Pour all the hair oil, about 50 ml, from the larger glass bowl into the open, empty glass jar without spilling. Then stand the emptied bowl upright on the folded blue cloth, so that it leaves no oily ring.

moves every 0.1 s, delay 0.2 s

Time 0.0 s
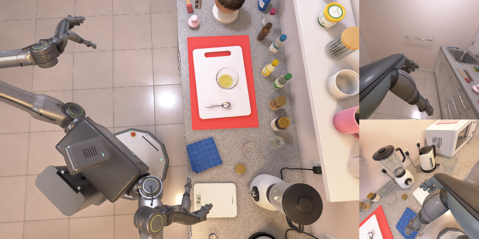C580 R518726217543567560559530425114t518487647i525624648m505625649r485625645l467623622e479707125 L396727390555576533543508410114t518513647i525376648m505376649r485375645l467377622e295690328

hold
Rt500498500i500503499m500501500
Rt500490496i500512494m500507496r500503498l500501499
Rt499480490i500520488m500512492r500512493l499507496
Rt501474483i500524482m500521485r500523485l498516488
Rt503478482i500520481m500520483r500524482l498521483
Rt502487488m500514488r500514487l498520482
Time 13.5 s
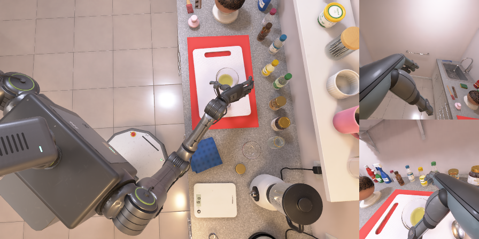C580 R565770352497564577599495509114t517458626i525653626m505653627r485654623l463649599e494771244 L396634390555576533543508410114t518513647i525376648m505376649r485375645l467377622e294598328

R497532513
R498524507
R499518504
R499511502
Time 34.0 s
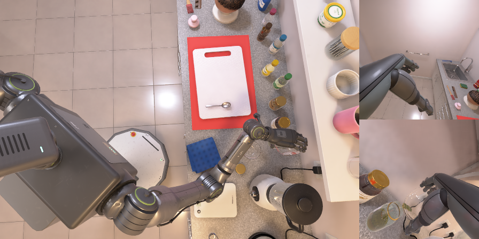C580 R629767268546580461588454510114t518486647i525629646m504621649r484618646l467615626e531758219 L396634390555576533543508410114t518513647i525376648m505376649r485375645l467377622e294598328

R499498502493500499500
R498498503493500499500
R498498503493500499500
R498498503492500499500
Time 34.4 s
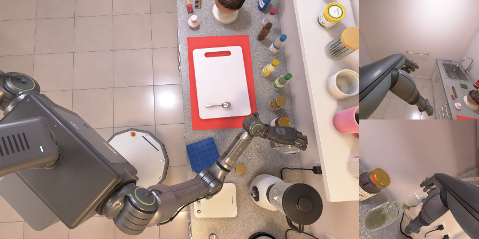C580 R629766269547576454588454514114t518486647i525629646m504621649r484618646l467615626e530758223 L396634390555576533543508410114t518513647i525376648m505376649r485375645l467377622e294598328

R499498503492500498500
R499499503493500498500
R498499503494500499500
R498499501495500499500
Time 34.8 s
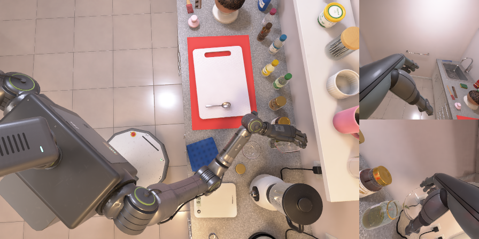C580 R629766270547571448587455518114t518486647i525629646m504621649r484618646l467615626e529758226 L396634390555576533543508410114t518513647i525376648m505376649r485375645l467377622e294598328

R499498500
R499498500498500500500
hold
R499499500499500500500
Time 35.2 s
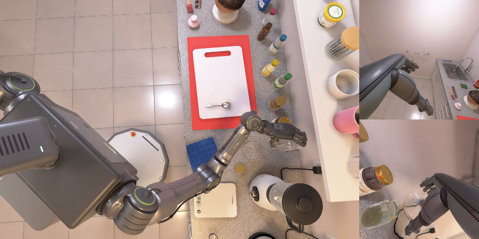C580 R629766271548567444587455521114t518486647i525629646m504621649r484618646l467615626e528759229 L396634390555576533543508410114t518513647i525376648m505376649r485375645l467377622e294598328

hold
Rt497541505i496484504m503469499r502495501
hold
hold
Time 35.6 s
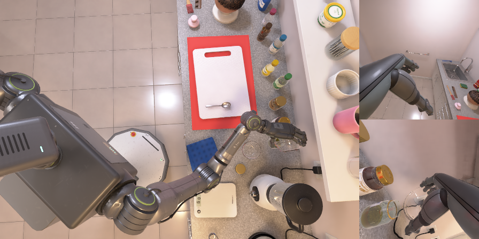C580 R629766271548567443587455521114t518486647i525629646m504621649r484618646l467615626e528759229 L396634390555576533543508410114t518513647i525376648m505376649r485375645l467377622e294598328

hold
hold
R500499498
hold
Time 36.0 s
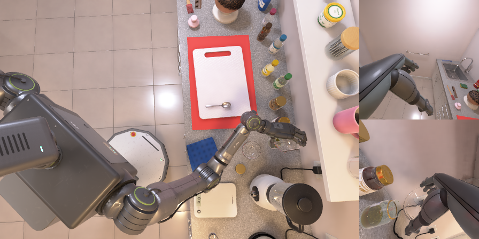C580 R629766271548567443587455521114t518486646i525629646m504621649r484618646l467615626e528759229 L396634390555576533543508410114t518513647i525376648m505376649r485375645l467377622e294598328

hold
hold
hold
hold
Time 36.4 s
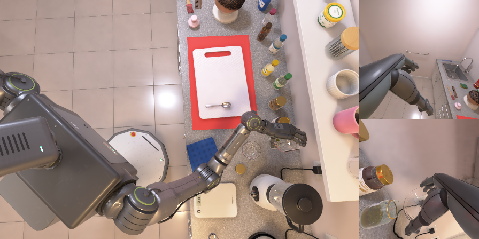C580 R629766271548567443587455521114t518486646i525629646m504621649r484618646l467615626e528759229 L396634390555576533543508410114t518513647i525376648m505376649r485375645l467377622e294598328

hold
hold
hold
hold
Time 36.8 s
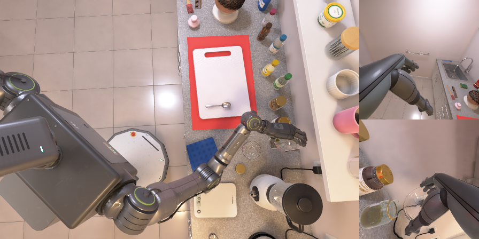C580 R629766271548567443587455521114t518486646i525629646m504621649r484618646l467615626e528759229 L396634390555576533543508410114t518513647i525376648m505376649r485375645l467377622e294598328

hold
hold
hold
hold
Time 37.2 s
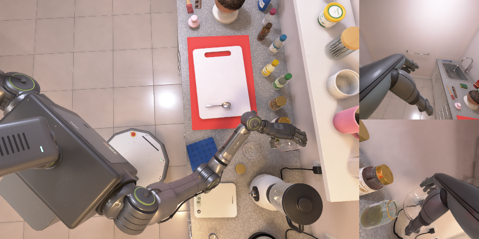C580 R629766271548567443587455521114t518486646i525629646m504621649r484618646l467615626e528759229 L396634390555576533543508410114t518513647i525376648m505376649r485375645l467377622e294598328

hold
hold
hold
hold
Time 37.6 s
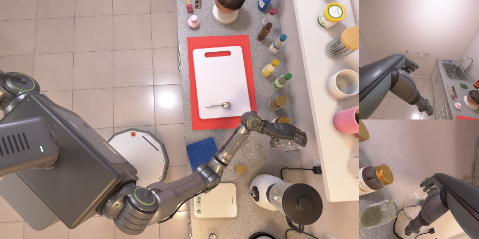C580 R629766271548567443587455521114t518486646i525629646m504621649r484618646l467615626e528759229 L396634390555576533543508410114t518513647i525376648m505376649r485375645l467377622e294598328

hold
hold
hold
hold
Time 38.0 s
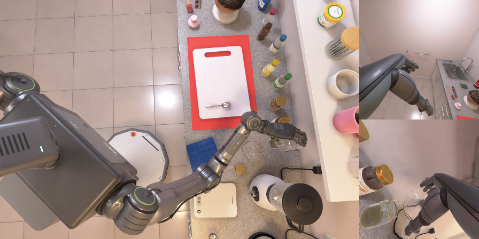C580 R629766271548567443587455521114t518486646i525629646m504621649r484618646l467615626e528759229 L396634390555576533543508410114t518513647i525376648m505376649r485375645l467377622e294598328

hold
hold
hold
hold
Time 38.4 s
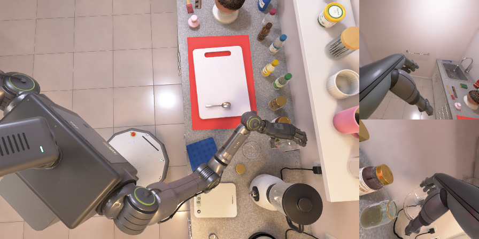C580 R629766271548567443587455521114t518486646i525629646m504621649r484618646l467615626e528759229 L396634390555576533543508410114t518513647i525376648m505376649r485375645l467377622e294598328

hold
hold
hold
hold
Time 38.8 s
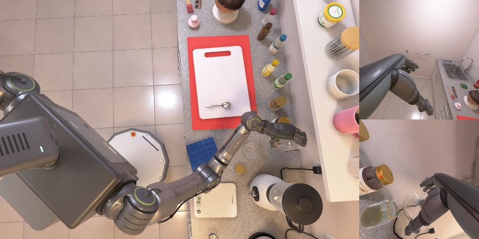C580 R629766271548567443587455521114t518486646i525629646m504621649r484618646l467615626e528759229 L396634390555576533543508410114t518513647i525376648m505376649r485375645l467377622e294598328

hold
hold
hold
hold
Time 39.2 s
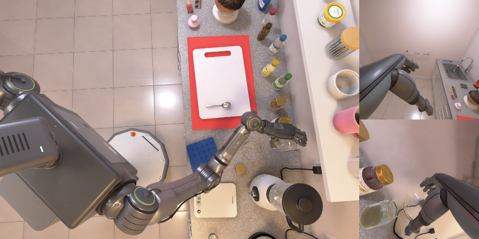C580 R629766271548567443587455521114t518486646i525629646m504621649r484618646l467615626e528759229 L396634390555576533543508410114t518513647i525376648m505376649r485375645l467377622e294598328

hold
hold
hold
hold
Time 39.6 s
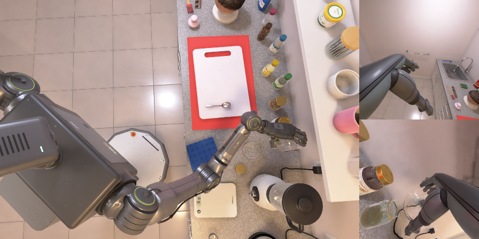C580 R629766271548567443587455521114t518486646i525629646m504621649r484618646l467615626e528759229 L396634390555576533543508410114t518513647i525376648m505376649r485375645l467377622e294598328

hold
R499498498502500500500
R499498496505500501500
R500497493510500502500
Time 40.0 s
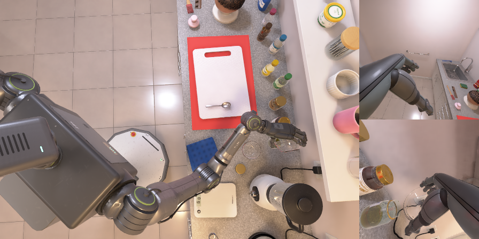C580 R629766271548567443587455521114t518486646i525629646m504621649r484618646l467615626e528759229 L396634390555576533543508410114t518513647i525376648m505376649r485375645l467377622e294598328

R501496491515500503500
R501495489519500503500
R501495488522500503500
R501495487523500503500
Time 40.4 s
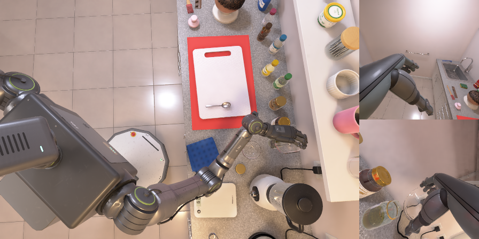C580 R629766269547574452588455516114t518486646i525628646m504621649r484618646l467615626e529758225 L396634390555576533543508410114t518513647i525376648m505376649r485375645l467377622e294599328

R500495487523500504500
R498493488524499504500
R494493489524498504500
R489493490523496504500
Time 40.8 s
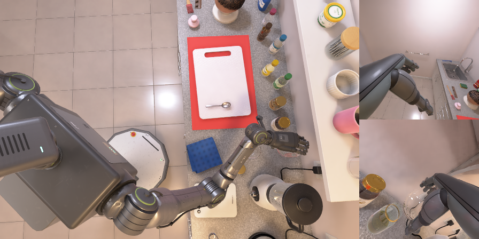C580 R630765266544586473589455504114t518486646i525628646m504621649r484618646l467615626e533756214 L396634390555576533543508410114t518513647i525376648m505376649r485375645l467377622e294599328

R484494491523495504500
R478495492522493505500
R473496492522492505500
R469498492521490506500
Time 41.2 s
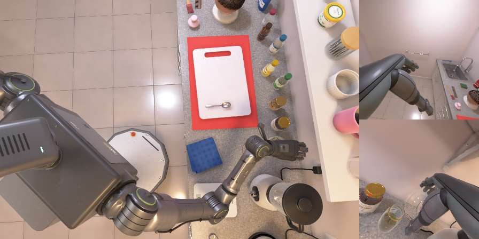C580 R626764265541591500591459496114t518486646i525628646m504621649r484618646l467615626e535753198 L396634390555576533543508410114t518513647i525376648m505376649r485375645l467377622e294599328

R466500492521490506500
R462502493521489507500
R459504493520489507500
R456505493520488508500
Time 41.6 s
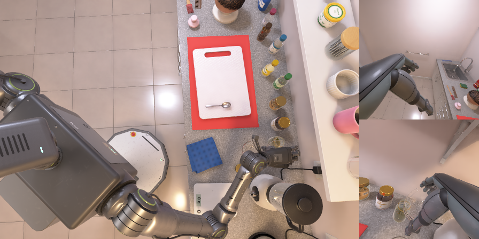C580 R616764263534590526594466496114t518486646i525628646m503621649r484618646l467615626e533749179 L396634390555576533543508410114t518513647i525376648m505376649r485375645l467377622e294598328

R453507493519488509500
R449509493519487509500
R446511493519488510500
R442513493519488510500
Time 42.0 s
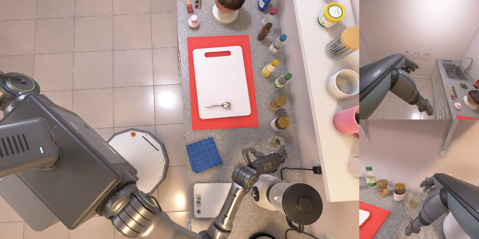C580 R601766263521584550597475502114t518486646i525628646m503621649r484618646l467615626e527744161 L396634390555576533543508410114t518513647i525376648m505376649r485375645l467377622e294598328

R439514493518488511500
R436514493517488511500
R435515493515489510500
R434514493513490509500
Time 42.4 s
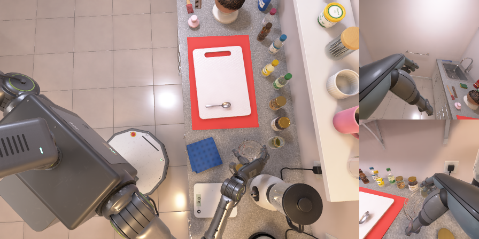C580 R581770262504573568598485511114t517486646i525628646m503621649r484618646l467615626e516741147 L396634390555576533543508410114t518513647i525376648m505376649r485375645l467377622e294598328

R433513494510491507500
R432511495506492504500
R432510496503493502500
R434510497501493501500
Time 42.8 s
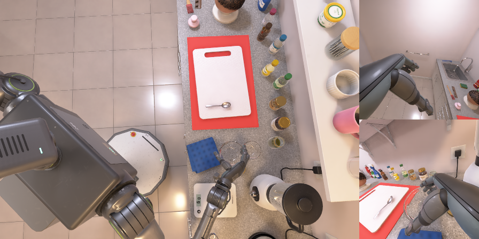C580 R561774261490563577598492519114t517486646i525628646m503621649r484618646l467615626e500743138 L396634390555576533543508410114t518513647i525376648m505376649r485375645l467377622e295598328

R438511497500493500500
R452514498
R466517499499496500500
R481517500500497500500
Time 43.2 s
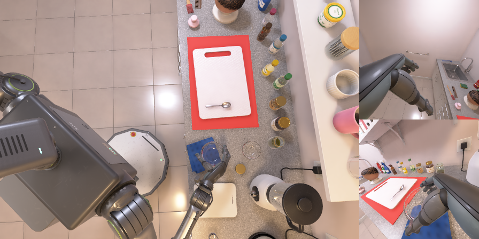C580 R537779260483561578596493527114t517486646i525628646m503621649r484618646l467615626e480750137 L396634390555576533543508410114t518513647i525376648m505376649r485375645l467377622e295598328

R490515500
R496510499
hold
hold
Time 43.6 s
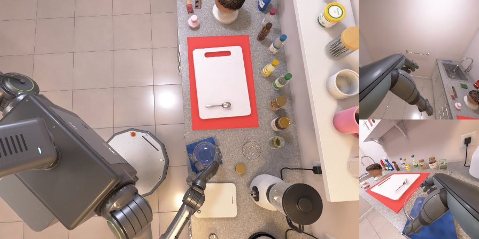C580 R530784260481560577595493530114t517486646i525628646m503621649r484618646l467615626e468754140 L396634390555576533543508410114t518513647i525376648m505376649r485375645l467377622e295598328

hold
hold
R500500499
R500502500
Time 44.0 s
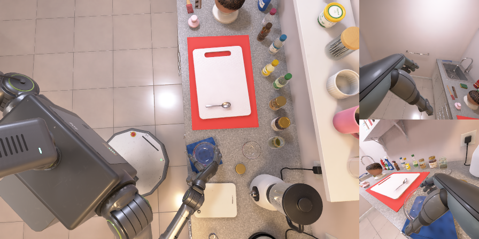C580 R529785260480560577595493530114t517486646i525628646m503621649r484618646l467615626e467754140 L396634390555576533543508410114t518513647i525376648m505376649r485375645l467377622e295598328

R500504500
R500505500
R499505499
R499506499
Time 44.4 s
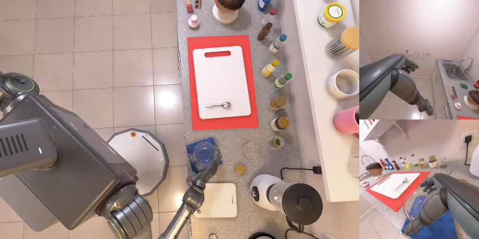C580 R530786260480561577595493530114t517486646i525628646m503621649r484618646l467615626e466754140 L396634390555576533543508410114t518513647i525376648m505376649r485375645l467377622e295598328

R499506499
R500506499
R500505499
R500499499
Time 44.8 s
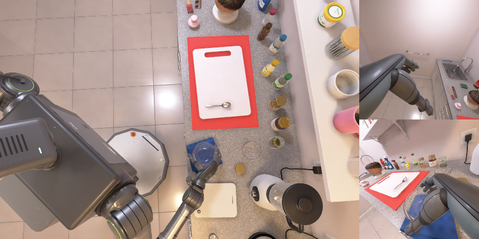C580 R529788260480560577595493530114t518486646i525628646m503621649r484618646l467615626e465755141 L396634390555576533543508410114t518513647i525376648m505376649r485375645l467377622e295598328

hold
hold
hold
hold
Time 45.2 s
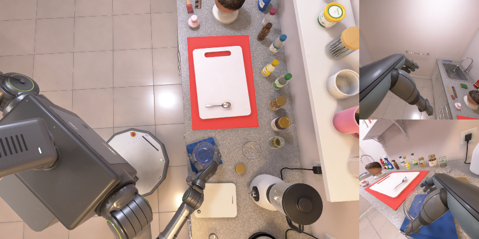C580 R529788260480561577595493530114t518486646i525628646m503621649r484618646l467615626e465755141 L396634390555576533543508410114t518513647i525376648m505376649r485375645l467377622e295598328

hold
hold
Rt497533505i497488503m503480500r501496501
Rt499512503i499496501m502491501r500499500
